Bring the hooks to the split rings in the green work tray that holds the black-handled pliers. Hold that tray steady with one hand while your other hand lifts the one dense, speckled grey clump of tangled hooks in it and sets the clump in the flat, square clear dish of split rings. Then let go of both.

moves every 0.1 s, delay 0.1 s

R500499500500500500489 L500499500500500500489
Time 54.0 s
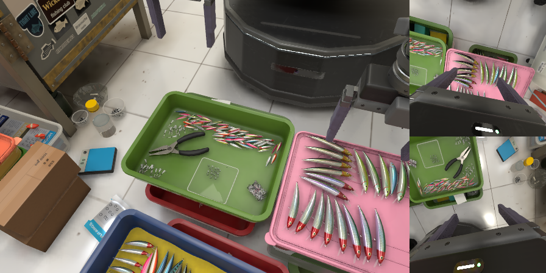C555 R480594383500600500407500536110e497461435 L562607317500600500593500464110e596481369

R499500499 L498500500500503500500
R498501496500500500478 L496500500500509499478
R495503492 L492501499500514498500
R492504488500500500476 L488501498500516498478
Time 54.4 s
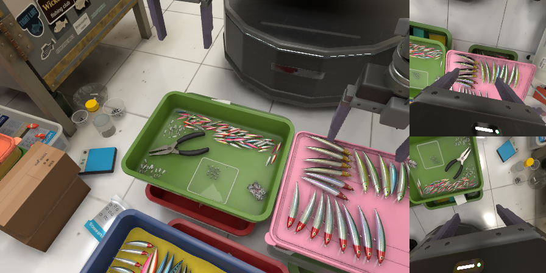C555 R480595382500600500407500536096e496461434 L561607317501600500590499455095e595482369

R491505486 L486501498500517497500
R491505485499500500483 L485501498500518497485
R490506486 L485501498500518498500
R491506485500500500487 L485501498500518498487
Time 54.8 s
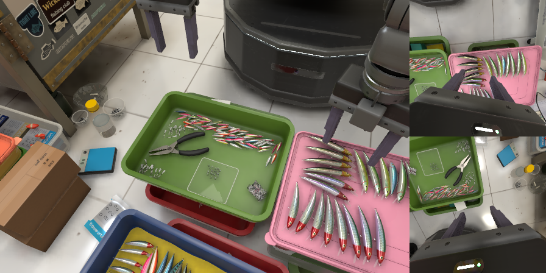C555 R475597376500600500407500536066e495465429 L554608316505600500574496433067e591485368

R491505485 L485501498500518497500
R491505486500501501487 L485501498499518498487
R491506486 L485501498499518498500
R491506486499500500500 L485501498500518498500
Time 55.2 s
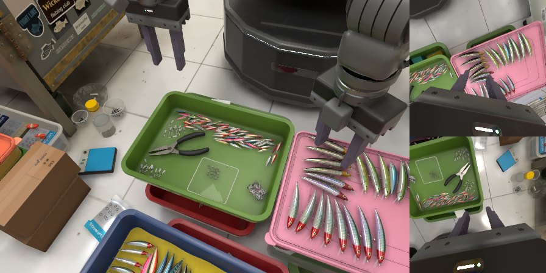C555 R471600369500600501407500537044e493469423 L548608315509600497552493415045e587489367

R490506486 L485501497500518498500
R491506486 L485501497500517497500
R491507486 L484501498500517497500
R491507486 L485501498500518498500
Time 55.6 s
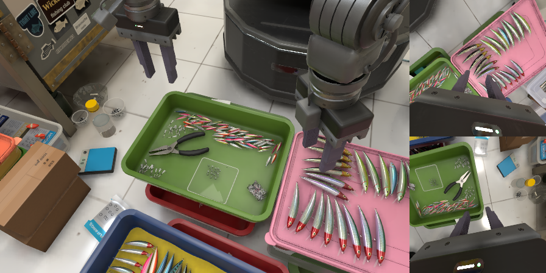C555 R466603363500600500407500537044e491474418 L541609314512599495527492404045e583494367

R492507486 L486501497500518498500
R491507486 L485502497500518498500
R491508486 L485502497499518498500
R491508487 L485502498499518498500
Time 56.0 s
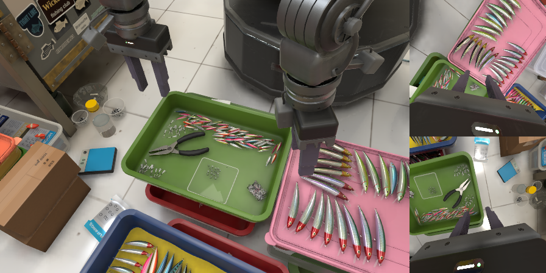C555 R462607356500600500407500537044e489480413 L534610313513599492498492400045e579498367

R492509487 L485501498500518497500
R493510487 L485502498500517497500
R492511489500501500500 L485503497500517498500
R493512489 L485503497500518498500
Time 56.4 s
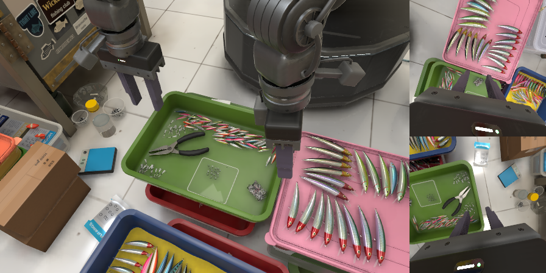C555 R458612351500600500407500537044e487487409 L527611312514598488471492405045e575503367

R494513490 L485504497500518498500
R496513493 L485504498500518498500
R498510496 L486505498499518498500
R499506499 L487507497499518498500
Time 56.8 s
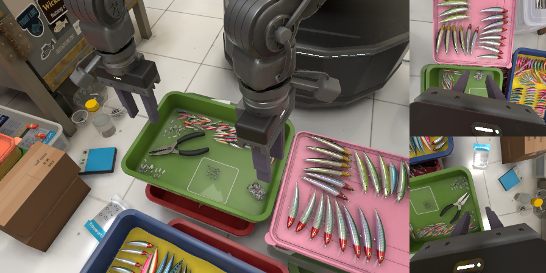C555 R456618347501600500407500538044e486495405 L520614311514598484445494417045e571509368

R500503500 L489509498500518498500
R500502500 L491510499500517498500
L495508499500514498500
L498506499500510499500
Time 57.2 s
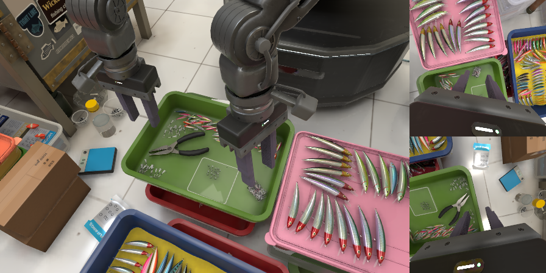C555 R455620347500600500407500538044e485497404 L515618310513597480425496434045e569514369

L500503499499506500500
L500502500
L500500500
hold
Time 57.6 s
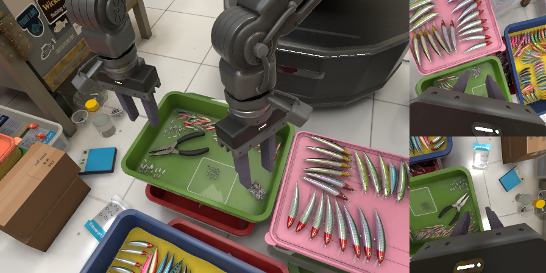C555 R455620347500600500407500538044e485497404 L515620310512597479420497440045e568515369

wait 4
R501498500 L501498501
hold
hold
R500500500 L500500500
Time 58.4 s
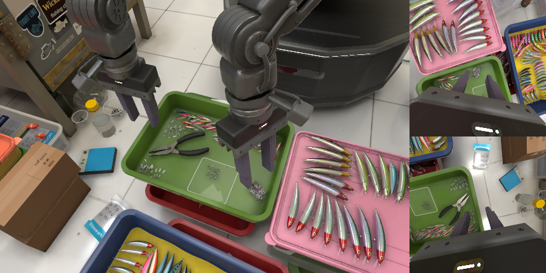C555 R456619347500600500407500538044e485496404 L515619310512597479420496440045e569515369

R502505500 L500506499501501500500
R503510499 L501513499502501501500
R502513499500501501500 L501520499
R502514500500501501463 L500523499
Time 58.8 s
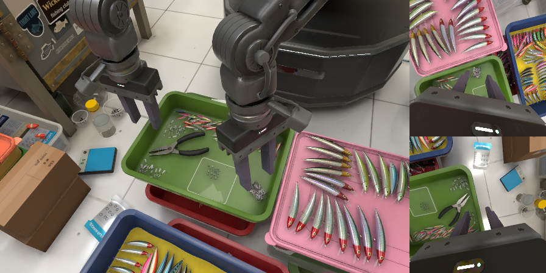C555 R456622346500600500407500538044e485498403 L515623310511597480420497441045e568518368

R501510500 L500521500
R500505500 L500516500
R500501500 L500511500
L500506500
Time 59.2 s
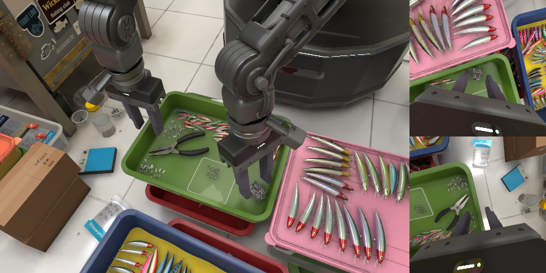C555 R456627346500600500408500539037e486501402 L515632309511597481419497441045e567526369

hold
hold
R501499500 L500499500500500500478
hold
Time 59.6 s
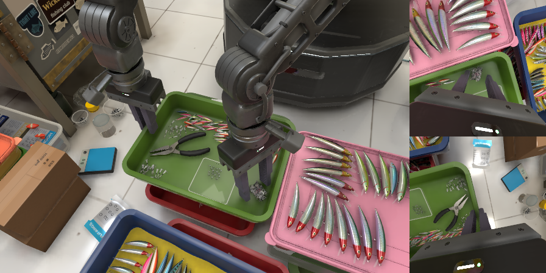C555 R456627346500600500408500538011e485501402 L515634309511597480419497441045e567528369

R501499500500500500496 L501500501
hold
hold
L500499500
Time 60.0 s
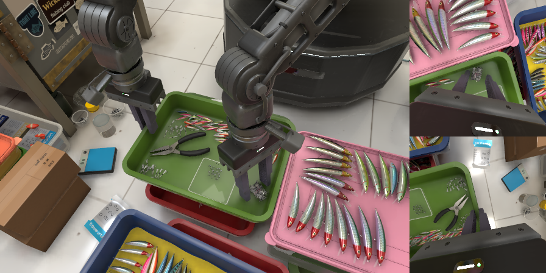C555 R456627346500600500408500538011e485502402 L515634309511597481419497441040e567528369

hold
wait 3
L501500500500500500534
hold
hold
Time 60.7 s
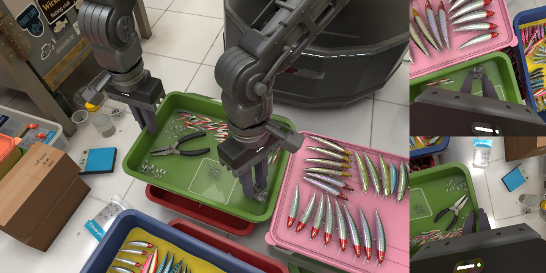C555 R456627346500600500408500538011e485502402 L515634309511597480419497441024e567528369

hold
hold
hold
hold
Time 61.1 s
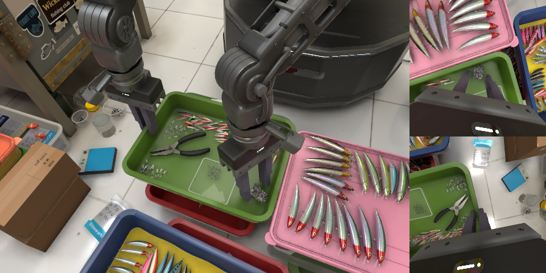C555 R456627346500600500408500538011e485502402 L515634309511597481419497441047e567528369

L500499501
hold
hold
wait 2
L500500498500499500492
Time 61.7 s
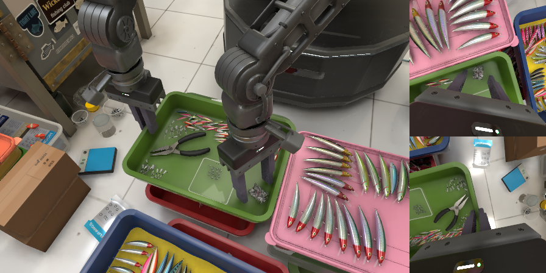C555 R456627346500600500408500538011e485502402 L515634309511597480419497441058e567528369

L500501496500498500500
L501502497500498500500
L500501498
L500501499
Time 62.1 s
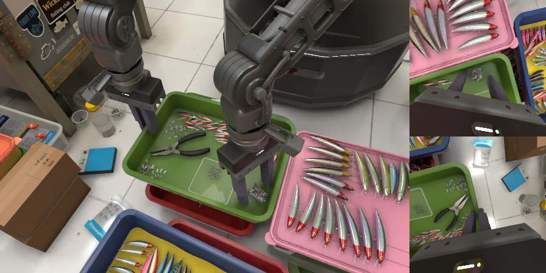C555 R456627346500600500408500538011e485502402 L515635308512597481421498439051e566531369

hold
hold
L500500500499500501472
L500501500
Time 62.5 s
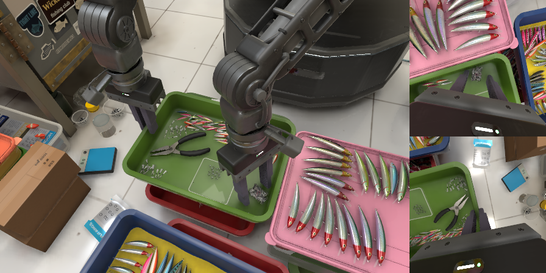C555 R456627346500600500408500538011e485502402 L515635308512597481421498439050e566532370

hold
hold
hold
hold
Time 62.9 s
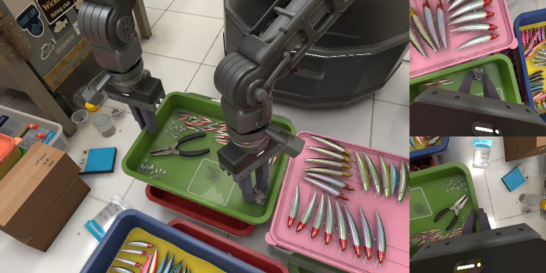C555 R456627346500600500408500539011e485502402 L515635308511597481421497439028e566532369

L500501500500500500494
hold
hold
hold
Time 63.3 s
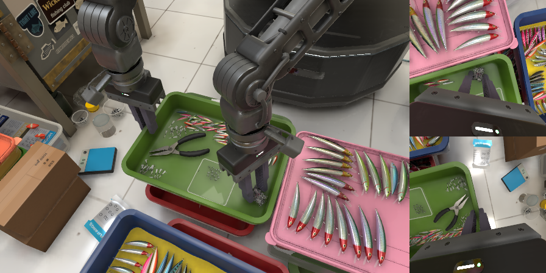C555 R456627346500600500408500539011e485502402 L515635308512597481421498439028e566532370

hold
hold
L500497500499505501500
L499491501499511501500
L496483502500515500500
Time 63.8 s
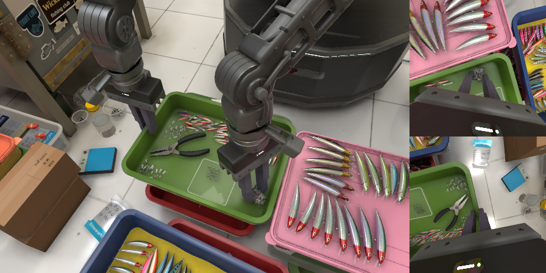C555 R456627346500600500408500539011e485502402 L515634308510597479418497443028e567530369

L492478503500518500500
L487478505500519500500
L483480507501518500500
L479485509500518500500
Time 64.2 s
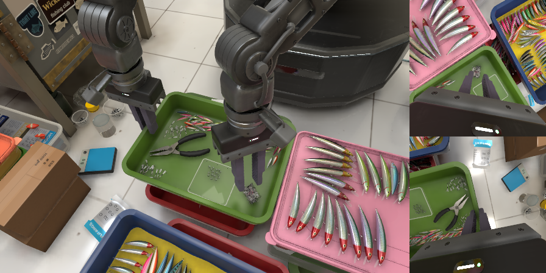C555 R456627346500600500408500539011e485502402 L510625310504597478405497468022e569520368

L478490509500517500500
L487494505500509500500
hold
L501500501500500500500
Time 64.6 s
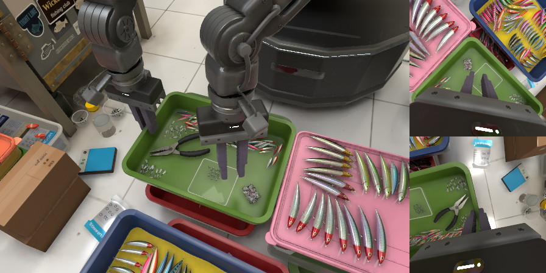C555 R456627346500600500408500539011e485502402 L503622313500597477401497486022e567518369

R500499500500500500500 L501499500500500500524
L505499497500496500500
L512501494500491500500
L518506490500489499500
L520511488500489499500
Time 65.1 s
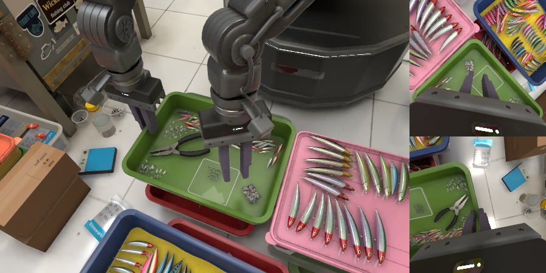C555 R456627346501600500408501539011e485502402 L506622311502597477402497480029e568518369

L516517491500489499500
L510521495500489499500
L505520498500493500500
L502516499
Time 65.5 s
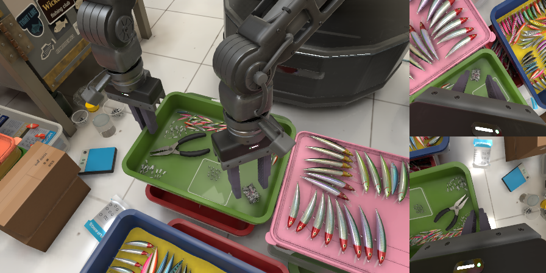C555 R456627346501600500408501539011e485502402 L512630307508597479407499463046e567526368

L500510500
L500506500
hold
L501501500
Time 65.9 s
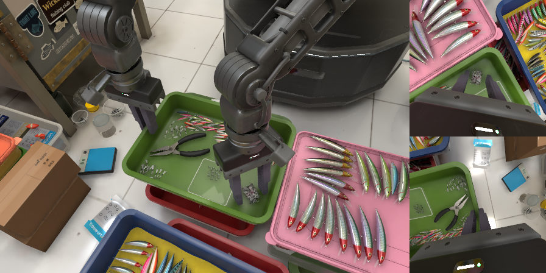C555 R456627346501600500408501539011e485502402 L513635307508597479408499461046e567532369

hold
L501501500500500500473
L501502500
hold
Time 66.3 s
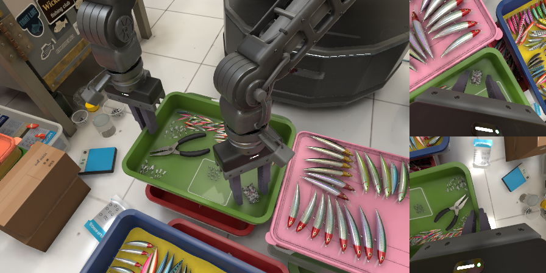C555 R456627346501600500408501539011e485502402 L513635307508597479408499461046e567532369

hold
hold
hold
L499502501
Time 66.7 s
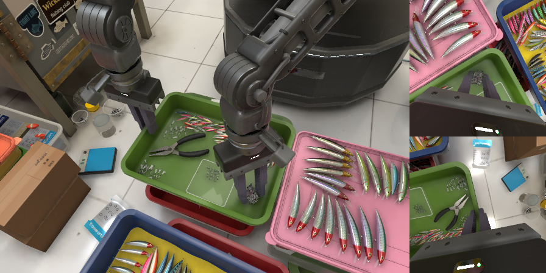C555 R456627346501600500408501539011e485502402 L513635306509597479408500461029e567533369

hold
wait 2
L499498501500505501500
L498493501500511501500
L496484501500514501500
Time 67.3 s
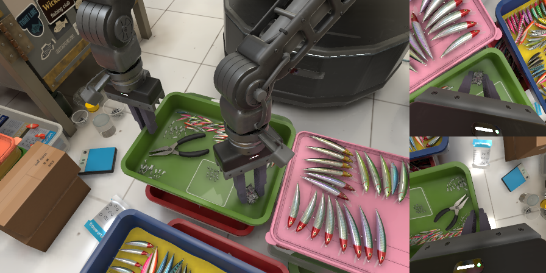C555 R456627346501600500408501539011e485502402 L513635307507597479407499464028e567531369

L493478503500515501500
L488478504500516501500
L484479506500517501500
L480484507500516501500
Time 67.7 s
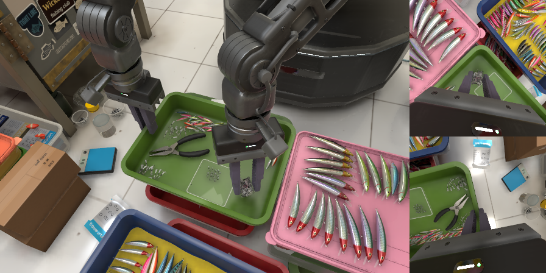C555 R456627346501600500408501539011e485502402 L509627308501597477401498487028e570521367

L476489508500516501500
L475496509500516501500
L476502509500516502500
L481509507500517502500
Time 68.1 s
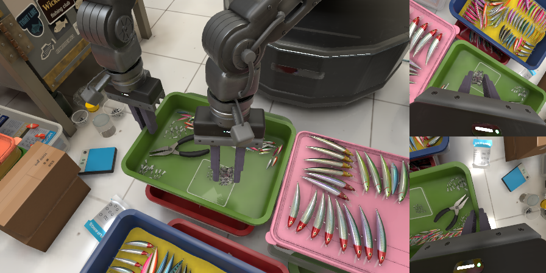C555 R456627346501600500408501539011e485502402 L499622311494597478401497512028e568521368

L487513504500516501500
L493511502500512501500
L497506501500507501500
L499502501500503501500
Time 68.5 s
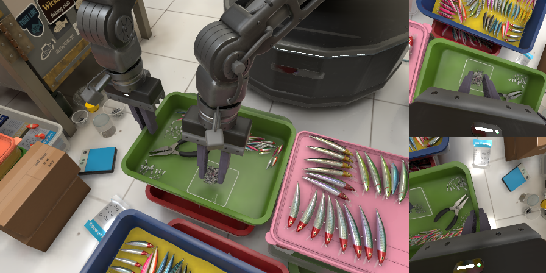C555 R456627346501600500408501539011e485502402 L493627314488597481406495534028e566527369

hold
hold
hold
L502504500
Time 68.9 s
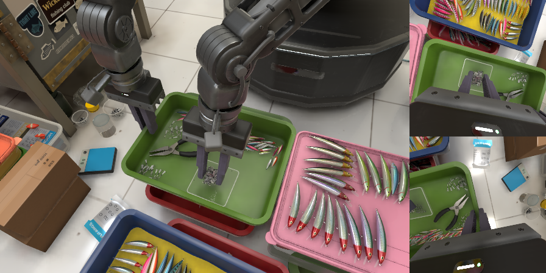C555 R456627346501600500408501539011e485502402 L492628314487597481407495537028e567528369

L502508501
L502510501
L501509501
L500506500
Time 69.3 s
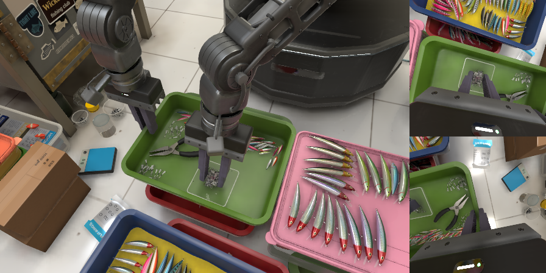C555 R456627346501600500408501539011e485502402 L493632314487597481407495537028e566530369

L500502500
hold
L500499500499501500500
hold
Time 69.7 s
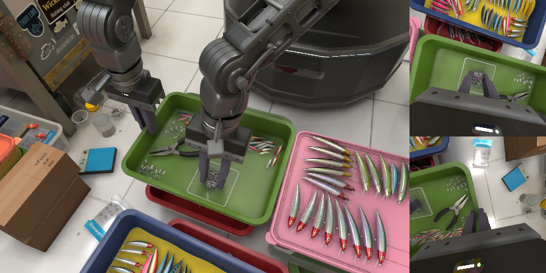C555 R456627346501600500408501539011e485502402 L493633314487597481407495537028e566532370

L501499501500500500500
hold
L501499500500500500514
hold
hold
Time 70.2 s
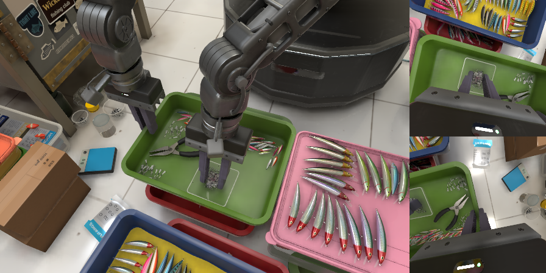C555 R456627346501600500408501539011e485502402 L493633314487597481407495537028e566531370

hold
hold
hold
R501499501500499501533
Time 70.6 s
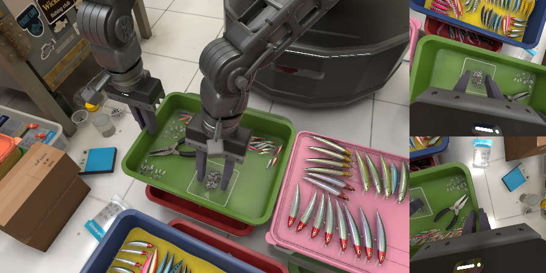C555 R456627346501600500408501539011e485502402 L493633314487597481407495537042e566531370

L500494500
R500499500 L500488501
L501481501
L501474501
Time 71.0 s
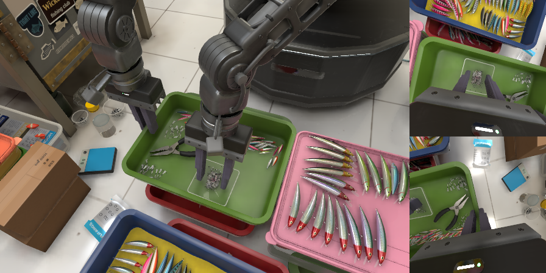C555 R457627346501600499408501539016e485501402 L493631314487597481407495537042e567529369

L502466502
R500497500 L502462503
R500488500 L503461503
R500476501 L504461504
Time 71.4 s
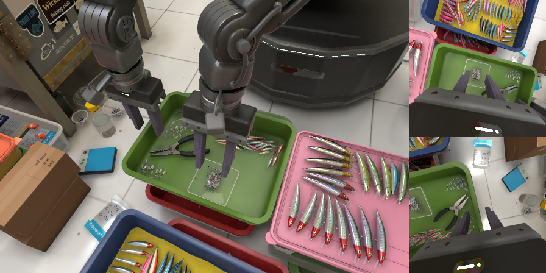C555 R456627346500600500408500538044e485501402 L494617315487597480407495537042e569517368

R498462502 L504464504
R496454503 L504469503
R496460504 L504478503
R497472504 L503486502
